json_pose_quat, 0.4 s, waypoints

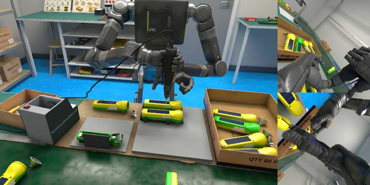R 536 96 1010, 74 67 -7, -68 73 -11, 9, tips 124 9 26, 20 35 83, 5 31 82, -14 32 81, -26 32 82. L 469 98 906, 90 -44 -6, -44 -90 1, 36, tips 15 -11 124, 15 -80 126, 7 -43 68, -10 -41 59, -22 -41 53. Camera 1252 2 1322, -86 -9 -50, -10 99 1
{"right": {"position": [0.536, 0.096, 1.010], "rotation": [0.647, -0.303, 0.667, 0.209], "gripper": 0.009, "thumb": [0.124, 0.009, 0.026], "index": [0.020, 0.035, 0.083], "middle": [0.005, 0.031, 0.082], "ring": [-0.014, 0.032, 0.081], "little": [-0.026, 0.032, 0.082]}, "left": {"position": [0.469, 0.098, 0.906], "rotation": [0.159, 0.709, -0.159, 0.669], "gripper": 0.036, "thumb": [0.015, -0.011, 0.124], "index": [0.015, -0.080, 0.126], "middle": [0.007, -0.043, 0.068], "ring": [-0.010, -0.041, 0.059], "little": [-0.022, -0.041, 0.053]}}

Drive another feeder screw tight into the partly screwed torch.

{"right": {"position": [0.505, -0.035, 1.039], "rotation": [0.658, -0.257, 0.690, 0.160], "gripper": 0.016, "thumb": [0.121, 0.000, 0.030], "index": [0.020, 0.034, 0.076], "middle": [0.005, 0.030, 0.077], "ring": [-0.015, 0.033, 0.076], "little": [-0.027, 0.030, 0.077]}, "left": {"position": [0.458, 0.108, 0.910], "rotation": [0.160, 0.709, -0.161, 0.668], "gripper": 0.055, "thumb": [0.015, 0.002, 0.124], "index": [0.015, -0.094, 0.126], "middle": [0.007, -0.044, 0.073], "ring": [-0.010, -0.040, 0.065], "little": [-0.022, -0.040, 0.058]}}
